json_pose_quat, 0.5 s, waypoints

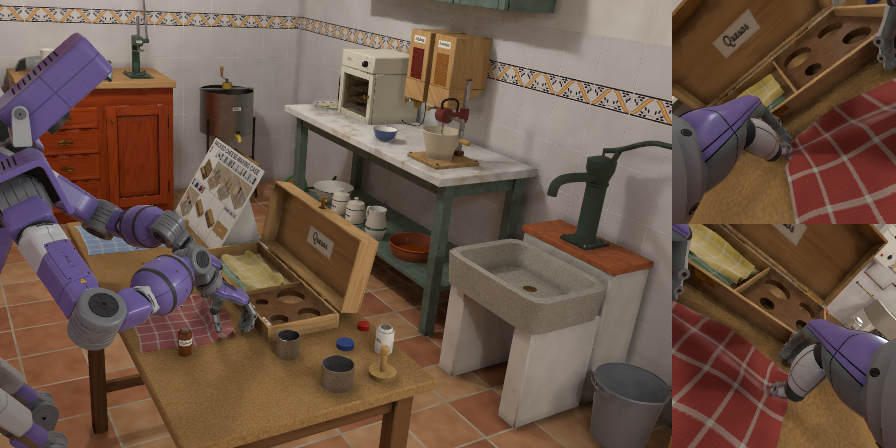R 506 -278 20, 0 0 -100, 100 -3 0, 44, tips 15 17 124, 22 76 126, 4 77 126, -13 77 122. L 516 -81 16, -1 0 -100, -100 2 1, 0, tips 17 -43 124, 22 -55 126, 3 -46 125, -13 -47 122. Base. Camera -63 -1680 877, 48 80 -35, 87 -49 8
{"right": {"position": [0.506, -0.278, 0.020], "rotation": [0.001, 0.718, 0.696, 0.001], "gripper": 0.044, "thumb": [0.015, 0.017, 0.124], "index": [0.022, 0.076, 0.126], "middle": [0.004, 0.077, 0.126], "ring": [-0.013, 0.077, 0.122]}, "left": {"position": [0.516, -0.081, 0.016], "rotation": [0.005, 0.699, -0.715, -0.004], "gripper": 0.000, "thumb": [0.017, -0.043, 0.124], "index": [0.022, -0.055, 0.126], "middle": [0.003, -0.046, 0.125], "ring": [-0.013, -0.047, 0.122]}, "base": [0.000, 0.000, 0.000]}

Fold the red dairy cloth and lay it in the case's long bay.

{"right": {"position": [0.502, -0.279, 0.031], "rotation": [0.007, 0.718, 0.696, 0.006], "gripper": 0.048, "thumb": [0.015, 0.015, 0.124], "index": [0.021, 0.078, 0.125], "middle": [0.004, 0.078, 0.126], "ring": [-0.013, 0.078, 0.122]}, "left": {"position": [0.515, -0.080, 0.010], "rotation": [0.007, 0.699, -0.715, -0.008], "gripper": 0.001, "thumb": [0.019, -0.074, 0.107], "index": [0.019, -0.034, 0.117], "middle": [0.006, -0.037, 0.119], "ring": [-0.013, -0.048, 0.122]}}
